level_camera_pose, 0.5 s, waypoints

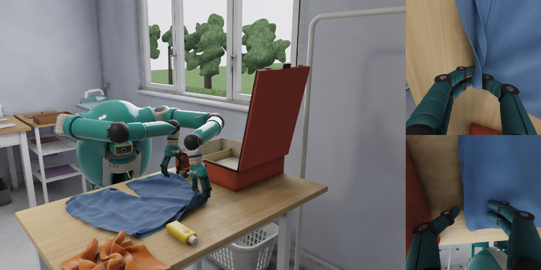R -161 602 1600, -4 100 -3, -75 -6 -66, 50, tips 0 -34 146, 12 33 147, -12 33 147. L -7 591 1270, 16 97 -18, -64 25 73, 0, tips 0 10 145, 12 -2 145, -12 -2 146. Base. Camera 624, 0 25 97, 100 1 0
R460650650496600497425494434050t500500500i500500500m500500500 L498648568516597482436525573000t500500500i500500500m500500500 B500500500

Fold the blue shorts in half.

R460652650496600497425494434050i500499500m500499500 Lt500474485i500519489m500520488
